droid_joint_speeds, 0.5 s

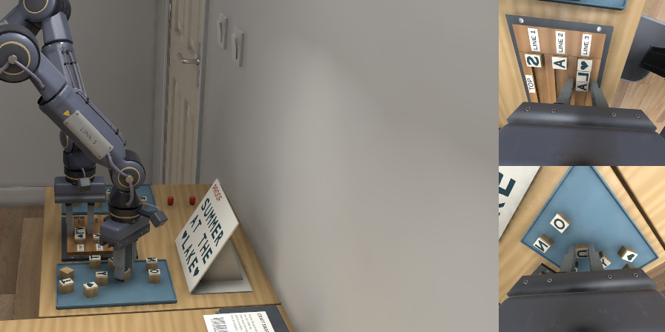R joints -28 58 -24 87 2 42 43, 519 -91 27, 0 0 -100, -51 -86 0, 23. L joints -10 45 9 113 -46 37 -23, 400 87 32, 0 0 -100, -98 -18 0, 33. Torso joints 498. Base. Camera 644 -1494 796, 8 93 -35, 100 -6 8

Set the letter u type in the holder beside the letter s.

[-0.06, -0.11, 0.00, 0.02, -0.05, 0.09, -0.05, 1.00, 0.04, -0.12, 0.07, 0.02, 0.07, 0.11, -0.12, 0.70, 0.000, 0.000, 0.000, 0.000]
